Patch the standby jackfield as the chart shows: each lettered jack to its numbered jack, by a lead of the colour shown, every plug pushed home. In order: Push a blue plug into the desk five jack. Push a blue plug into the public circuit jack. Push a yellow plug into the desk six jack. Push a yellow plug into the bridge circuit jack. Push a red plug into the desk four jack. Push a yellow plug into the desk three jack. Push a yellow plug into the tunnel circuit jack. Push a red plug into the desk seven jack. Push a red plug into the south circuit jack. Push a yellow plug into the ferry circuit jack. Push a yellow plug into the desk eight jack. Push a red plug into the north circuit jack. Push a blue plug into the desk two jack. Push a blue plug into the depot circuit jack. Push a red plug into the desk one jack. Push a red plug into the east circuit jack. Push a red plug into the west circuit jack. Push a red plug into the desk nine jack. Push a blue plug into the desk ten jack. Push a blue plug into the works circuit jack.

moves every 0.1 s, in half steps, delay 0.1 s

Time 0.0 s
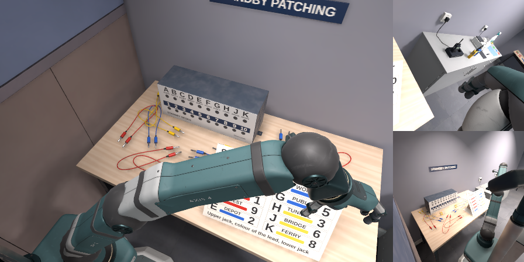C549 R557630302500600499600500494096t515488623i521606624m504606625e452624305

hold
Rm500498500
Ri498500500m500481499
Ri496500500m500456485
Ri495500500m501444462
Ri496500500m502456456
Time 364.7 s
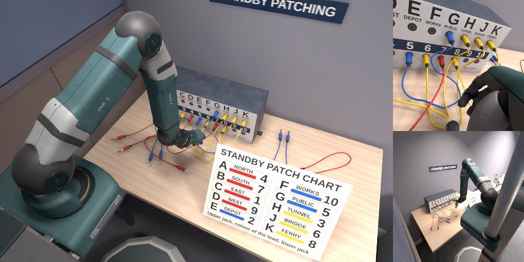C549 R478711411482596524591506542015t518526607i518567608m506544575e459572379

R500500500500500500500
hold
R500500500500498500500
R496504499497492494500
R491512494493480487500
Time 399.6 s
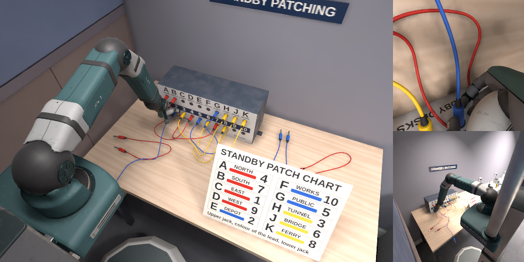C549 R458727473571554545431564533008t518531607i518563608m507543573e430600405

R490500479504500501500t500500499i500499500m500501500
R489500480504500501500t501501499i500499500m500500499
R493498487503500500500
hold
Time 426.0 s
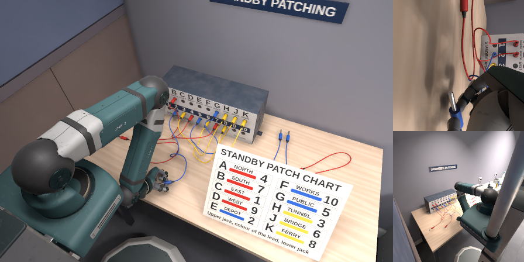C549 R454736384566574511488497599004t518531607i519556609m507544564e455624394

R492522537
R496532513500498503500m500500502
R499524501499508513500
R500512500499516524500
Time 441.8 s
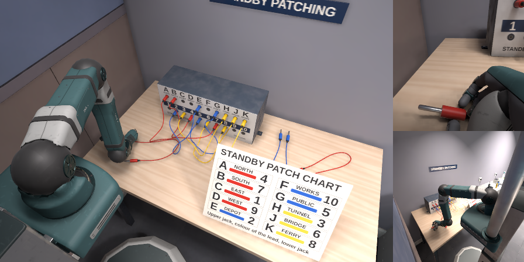C549 R397741446450574545564496577014t518527606i517568608m506543573e406618408

hold
hold
Rt499504501i500495500m500500502
Ri501495500
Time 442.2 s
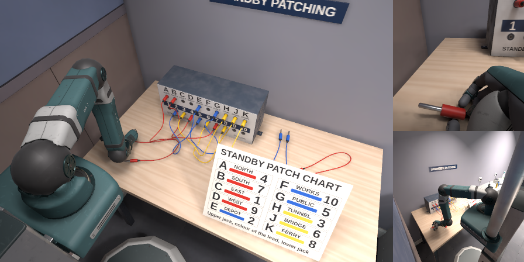C549 R397741446450574545564496577014t518527606i517568608m506544573e406618408

Ri501495500m501500501
Ri501495500
Rt499502500i500495500m500500501
Rt499502500i500495500
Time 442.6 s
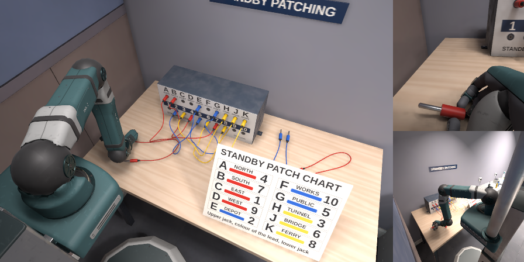C549 R397741446450574545564497577008t518530607i518562608m506544573e406618408

Rt499498500i500499500
Rt499500499i500498499m500500501
Rt500503498i501496497m500500497
hold
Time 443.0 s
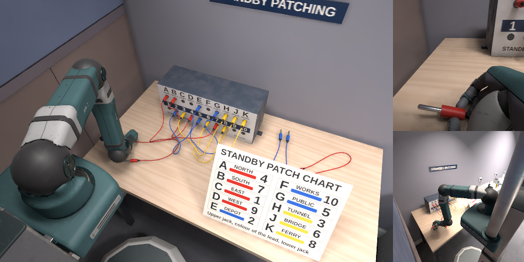C549 R397741446450574545564497577006t518530606i518560608m506543573e406618408

Rt500505498i501495498m500500497
Rm500500497
Rm500500497
Ri501495498m500500497
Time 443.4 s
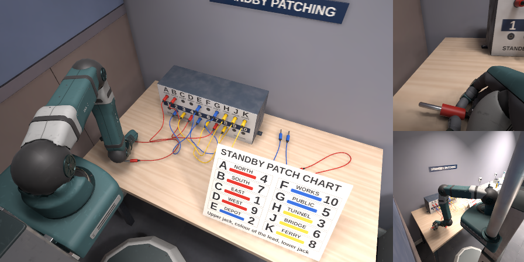C549 R397742446450574545564497577004t519533606i519559607m506544570e406618408

Rm500500497
hold
Rm500500497
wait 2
Rm500501498
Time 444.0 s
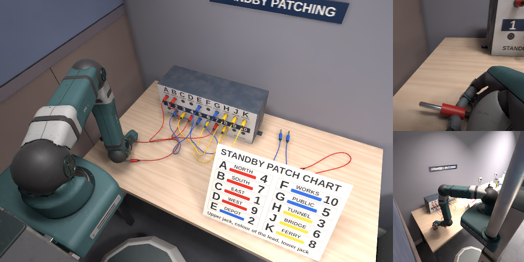C549 R397742446450574545564497577003t519533606i519559608m506544564e406618408

hold
Rt499507497i501491496m500501500
Rt500514492i503485491m500500502
R501494501t501520488i504480487m500500501
R501476501
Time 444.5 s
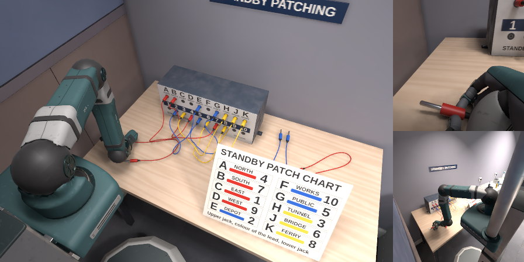C549 R397742446450574545564497577003t519534606i519557607m506545564e406618408

R501456501499504504500t502518490i504483490m500501499
R504444507494510514500t501514493i503486493m500501498
R509448511490520524500t500510495i502490496m500501498
R511468517486530534500
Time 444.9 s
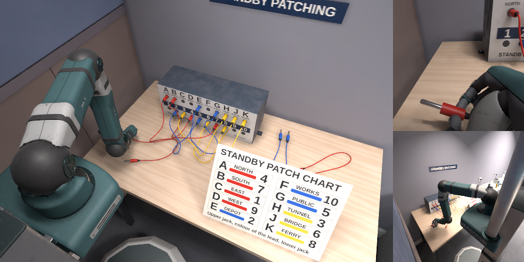C549 R397732447448572546568503573003t519534606i518557607m506545563e407610408

R513486521482536541500
R514490525481540543500
R516490524479540541500t501512494i501488493m500499501
R516492521481542540500t501514492i501486491
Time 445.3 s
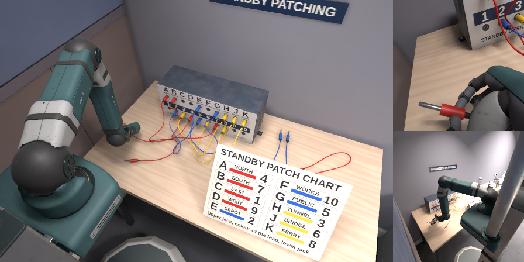C549 R400728452441561552579534550003t518534606i520558608m506546562e408601408

R517490522482544538500t502516491i503484490
R517490522480544537500t502518489i503482489
R516490524479546536500t503520487i503481487
R516490524480548534500t502521487i504480487
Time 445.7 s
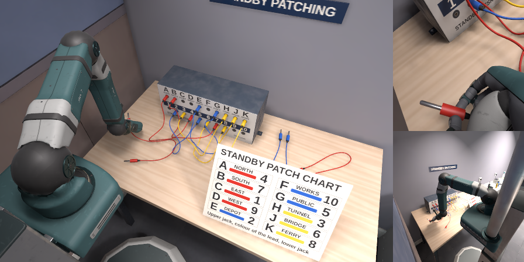C549 R403726457443552563577562517002t518534606i519557607m506545563e409596407

R517490525482548533500
R517490522480550531500t502521487
R524490532480546526500
R544498549483538517500
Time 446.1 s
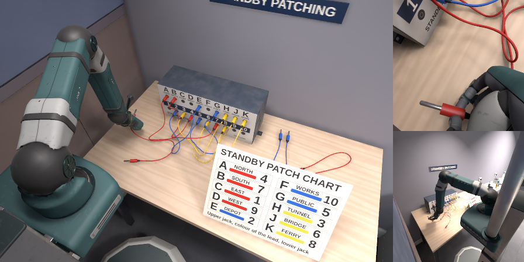C549 R406724463456550575559579482002t518534606i519557607m506545563e409591406

R567504555487526507500
R589508540490512499500t502519488i503482489
R599508516493504493500t502516490i503484491m500501499
R596508488497500492500t502512493i502488494
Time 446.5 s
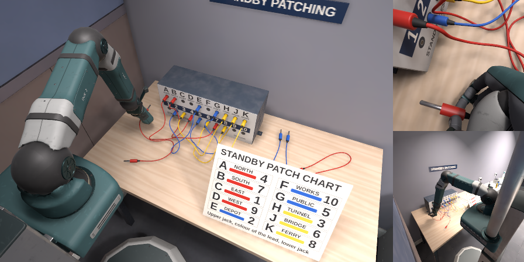C549 R422725473467555577552578466002t518534606i519557608m506545563e416593406

R585508471497500492500t501510495i501490495
R568508471497500494500t501509495
R549506478499500496500t500511495i502488494
R525504488m500500501
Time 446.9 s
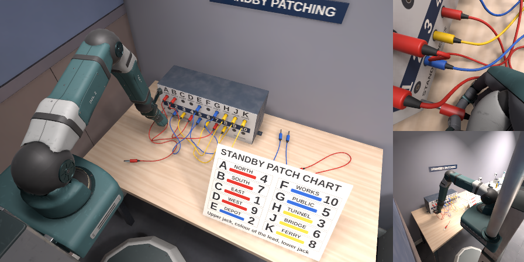C549 R438727468469558575556575464003t519534606i518557608m506546562e426594404

hold
hold
hold
R503500503496500501500
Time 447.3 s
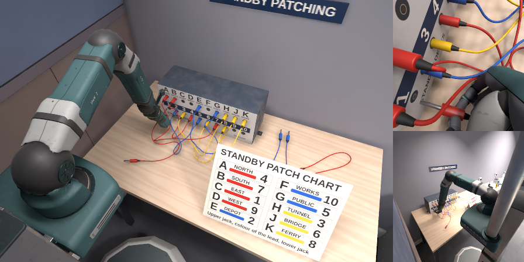C549 R440727467470559575556575464003t518533607i518557608m506546563e428594404

R504500504492500503500
R504502504490500501500
R504502504490498501500
R503500506489498503500
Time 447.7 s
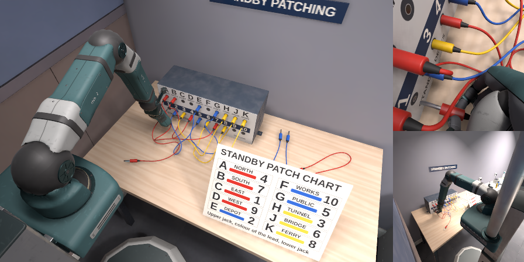C549 R441727468469562572555573460003t518533607i518557608m506546563e429594404

R504500507489498503500
R506502506490498501500
R504502504492500503500
R503500503t501513494i503487493
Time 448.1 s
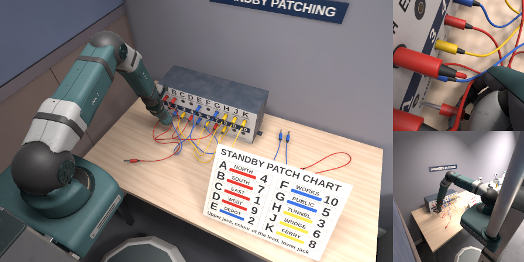C549 R442728468467567566555571455003t518533607i518557608m506546563e429595404

R500498503497498500500
R503500506t501515492i503486491
R506500511500500500500t501517490i504484489
R507500513t501519489i504482488
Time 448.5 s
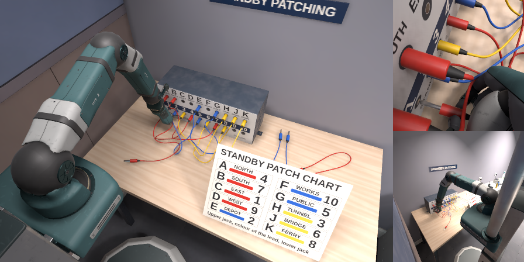C549 R442728469467569565555570454003t518533607i518557608m506546563e429596404

R506500511t502521487i505480487
R503500508t503523485i505479485
hold
Rt503523486
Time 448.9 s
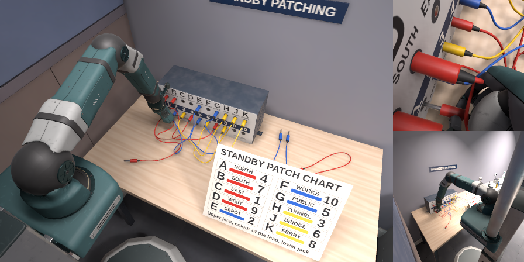C549 R443728471467569565554570454003t518534606i519557608m506546563e430597404

hold
R501500504
R503500508501500499500
R504498513503500500500
R504498513504502499500
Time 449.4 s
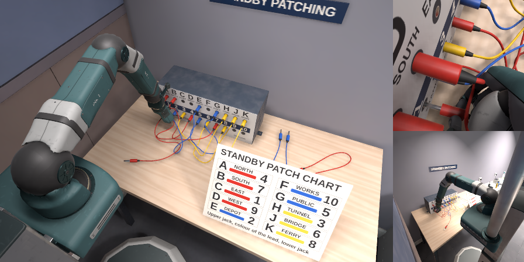C549 R443728471467568566554570454003t518534607i519557608m506546563e430597404

R503498511507502499500
R502498513507502499500
R502498516507504499500
R503498514507504499500
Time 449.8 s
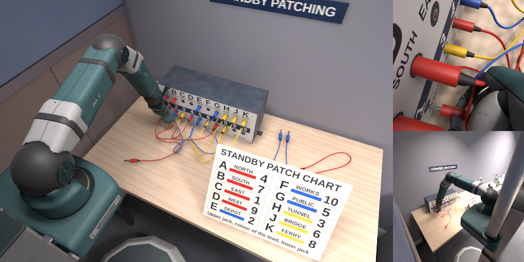C549 R444728472469566569554572456002t517534607i518557608m506546563e430598404

R503498514507502499500
R503498514507502499500
R503496517507502499500
R502498516506504500500
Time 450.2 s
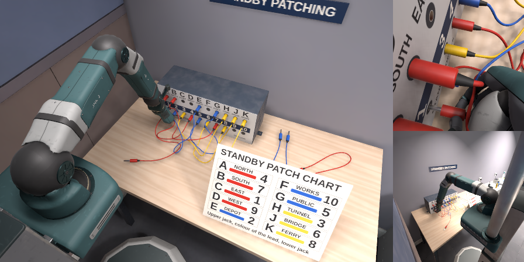C549 R444728473471562573553574457002t517534607i519557608m506546563e430598404

R502498516508504500500
R502498516508502500500
R500496514507502499500
R502496513506502500500
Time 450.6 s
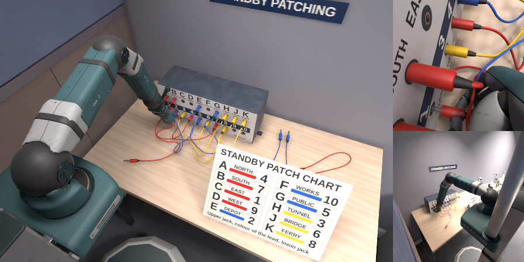C549 R444728474474559576551576459002t517534607i519556608m506546563e430599404

R502496516508502500500
R502496516508504500500
R502496516508504500500
R502498516508502500500
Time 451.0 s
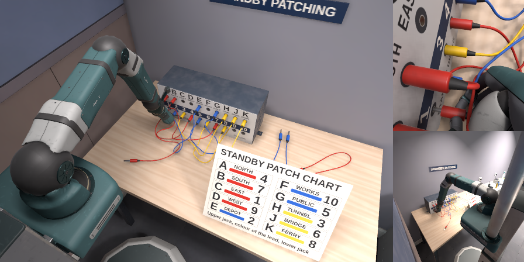C549 R445728474476556580550577461002t516534607i519557608m506546563e430599405

R502498518508502500500
R502496518508502500500
R502496518508502500500
R503496520508504500500
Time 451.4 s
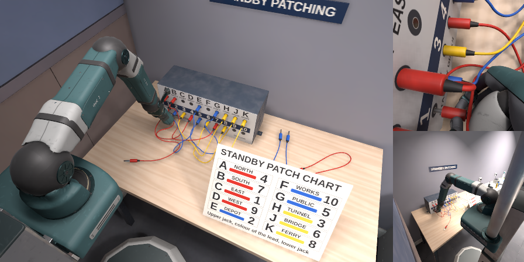C549 R445728475478552583549579463002t515534607i519557608m506546563e430599405

R503496523508504500500
R504496524508502500500
R504494527508502500500
R506494531508504500500
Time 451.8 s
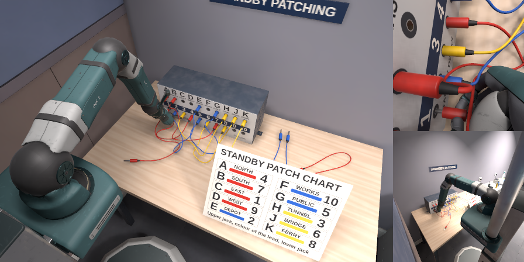C549 R445728475480548585547581465002t514534606i519557608m506546562e430600405

R507496532510504501500
R507494535510504501500
R506496531508502500500
hold
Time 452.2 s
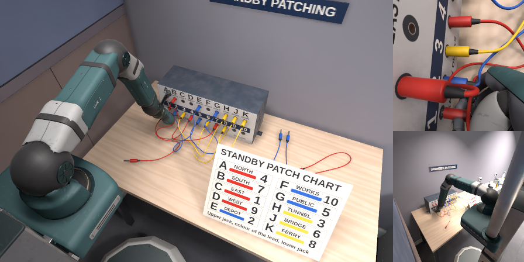C549 R446728478483544588545583467002t513534606i518557608m506546562e430602405

R503494523506500500500
hold
hold
R499494516t507522486i505479485m500499501
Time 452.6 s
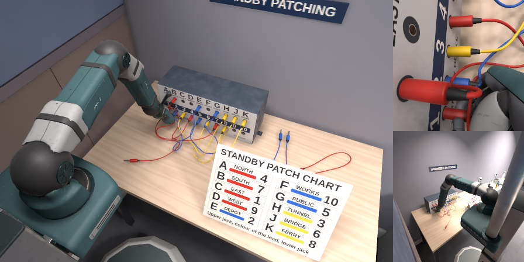C549 R447728478484543589545584468002t513534606i518557608m506546562e430602405

R496496510t506516491i503485490m500498503
R493496504t505503497i501499496m500498507
R490496499t503493500i499509499m500499508
Rt503492500i498511499m500499507
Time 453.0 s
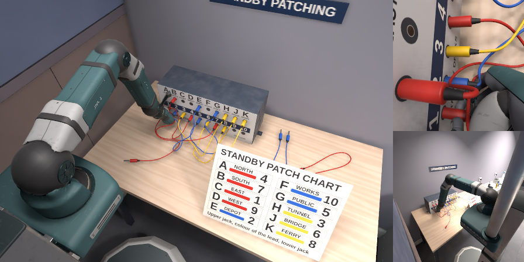C549 R446727478484542589545584469002t515534607i519558608m506544564e430602405

R494498500t502491501i498511500m500500506
R501492487500500500500t502493500i499508500m500500505
R508482469500502500500t501495500i499505500m500500506
R507472448500504500500m500500505
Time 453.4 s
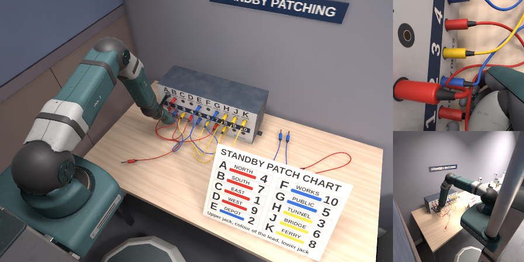C549 R446726476484542590545584469017t518525607i517570607m506544572e430600405

R499468429499500499500t499503499i500498499m500500502
R487474425497488492500t500511497i501491497m500500497
R477486429497476483500t501517494i503485494
R474498441497466477500t502517494i503485494
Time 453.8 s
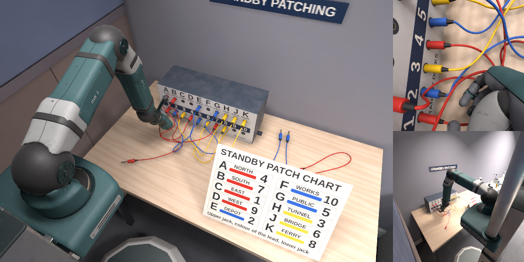C549 R445720461482543588550581470011t517529605i518566606m507543573e431590402

R478506453496460473500t499494502i499503503m500500502
R478510459494458472500i498509505
R480510461494458472500
R480510461494460472500i499505502
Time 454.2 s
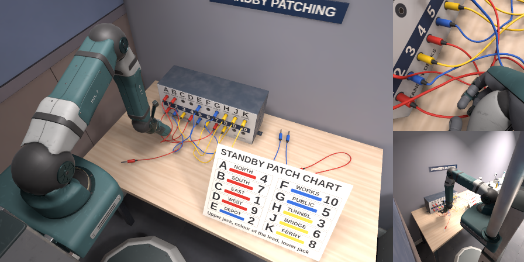C549 R440722450466552579572568486010t517529605i518565607m507543574e432589402

R478510459494460472500
R480508461496458470500
R478508462496458470500
R478510462494460472500
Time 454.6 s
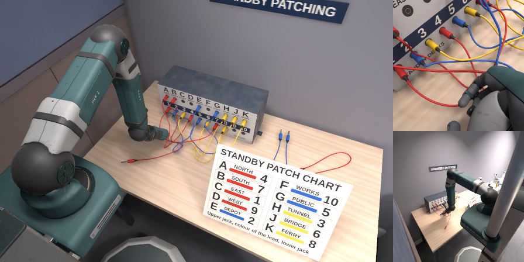C549 R435724441457563564586550508015t517526606i517568608m507543574e432590402

R478510462494460472500
R478508462496458470500
R478508462496458470500
R478508462494460472500
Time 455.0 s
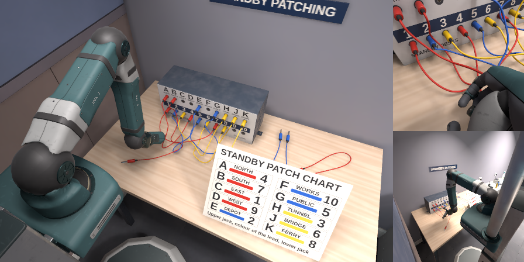C549 R431726432455576548589531534015t517526606i517568608m507543574e432592402

R478508462494460472500
R478508462493458470500
R479508465496458470500
R479508465496460470500
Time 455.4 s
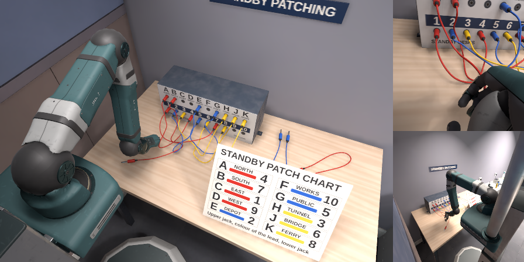C549 R427728423461587531580515559015t517526606i517568608m507543574e431593403

R479508465496460470500
R477508463496460470500
R479508465494460472500
R481508470496466476500
